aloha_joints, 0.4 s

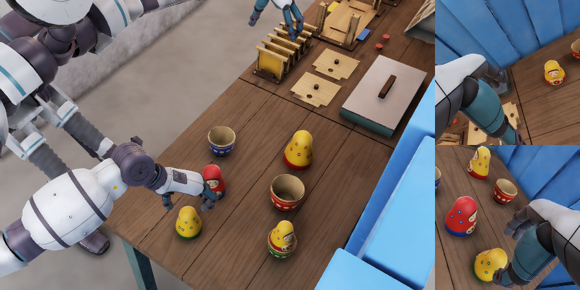R joints 104 61 -66 129 67 -69 34, 637 -148 135, -1 1 -100, 83 56 -1, 74, tips 22 10 154, 33 105 155, 9 105 155. L joints 83 71 -10 122 75 -101 34, 614 426 341, 0 0 -100, -100 0 0, 119, tips 21 13 152, 30 -130 154, 6 -130 154. Torso joints 292. Camera 1009 -664 1135, -31 57 -77, 88 48 0
[1.450, 1.243, -0.174, 2.132, 1.305, -1.757, 0.596, 1.00, 0.021, 0.013, 0.152, 0.030, -0.130, 0.154, 0.006, -0.130, 0.154, 1.822, 1.063, -1.146, 2.257, 1.162, -1.210, 0.591, 0.62, 0.022, 0.010, 0.154, 0.033, 0.105, 0.155, 0.009, 0.105, 0.155, 0.292]

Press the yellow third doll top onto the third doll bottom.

[1.449, 1.244, -0.173, 2.132, 1.306, -1.756, 0.596, 1.00, 0.021, 0.013, 0.152, 0.030, -0.130, 0.154, 0.006, -0.130, 0.154, 1.721, 1.065, -1.179, 2.246, 1.052, -1.136, 0.592, 0.54, 0.022, 0.016, 0.154, 0.033, 0.102, 0.155, 0.009, 0.098, 0.155, 0.292]
